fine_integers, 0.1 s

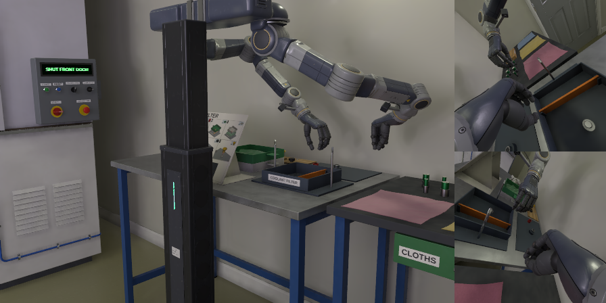R 422 -434 1022, 5 17 -98, 34 93 18, 0, tips 14 43 123, 22 52 126, 4 51 125, -12 51 122, -28 53 110. L 386 -193 999, 0 -13 -99, -1 99 -13, 23, tips 15 -28 124, 21 -66 125, 4 -66 125, -13 -66 121, -28 -68 109. Base. Camera -994 -1153 1270, 67 72 -17, 73 -68 -1
42170,-43383,102167,5372,30587,2752,0,1415,4346,12288,2160,5246,12599,361,5064,12516,-1219,5108,12189,-2750,5288,10963,38559,-19263,99853,123,-31312,2045,2303,1470,-2792,12412,2120,-6588,12523,441,-6602,12534,-1255,-6583,12121,-2760,-6800,10931,0,0,0

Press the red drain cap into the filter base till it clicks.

42173,-43379,102165,5370,30586,2751,0,1489,4548,12190,2191,5053,12573,370,5006,12488,-1275,5146,12166,-2740,5329,10960,41445,-17428,99877,1492,-31339,1899,2301,1463,-2761,12418,2157,-6558,12526,438,-6607,12531,-1253,-6588,12118,-2749,-6778,10933,4,-8,0
